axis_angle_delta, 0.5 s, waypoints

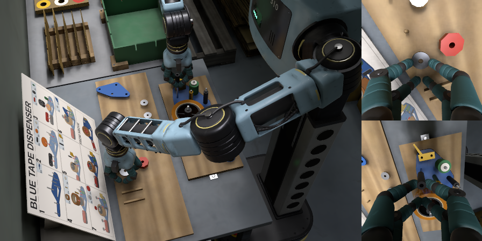R 313 -131 121, 0 -1 -100, -99 17 0, 8, tips 19 -12 130, 19 12 131, -19 6 130, -19 -6 130. L 537 101 25, 0 -1 -100, -91 42 0, 24, tips 19 18 131, 19 -22 131, -19 -9 131, -19 9 131. Base. Camera 525 728 1063, -15 -59 -79, -97 26 -1

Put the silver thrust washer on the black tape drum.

right position: 0.0 0.0 -0.3; rotation: 0.96 0.17 -0.22 0.3; gripper: 0.0; thumb: 0.0 1.1 -0.4; index: 0.0 -1.8 -0.8; middle: 0.0 -1.3 -0.6; ring: 0.0 1.3 -0.6
left position: 0.0 0.0 0.0; gripper: 1.4; thumb: 0.0 -0.5 0.0; index: 0.0 0.6 0.0; middle: 0.0 0.5 0.0; ring: 0.0 -0.5 0.0
base: 0.0 0.0 0.0
